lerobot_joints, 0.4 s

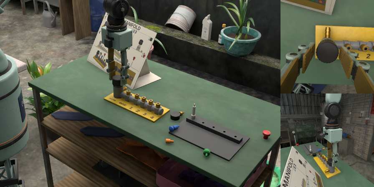R joints -14 44 132 -3 4 -11, 572 138 111, 0 0 -100, 48 -87 0, 66. Torso joints 255. Base. Camera 217 -1399 976, 25 82 -52, 96 -29 1
{"j1.pos": -14.4, "j2.pos": 44.4, "j3.pos": 132.1, "j4.pos": -3.4, "j5.pos": 3.8, "j6.pos": -11.1, "grip.pos": 37, "t1.pos": 255.3, "forward.pos": 0.0, "left.pos": 0.0, "turn_left.pos": 0.0}

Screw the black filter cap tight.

{"j1.pos": -14.4, "j2.pos": 44.4, "j3.pos": 132.0, "j4.pos": -3.9, "j5.pos": 3.9, "j6.pos": -51.4, "grip.pos": 37, "t1.pos": 255.3, "forward.pos": 0.1, "left.pos": 0.0, "turn_left.pos": 0.0}
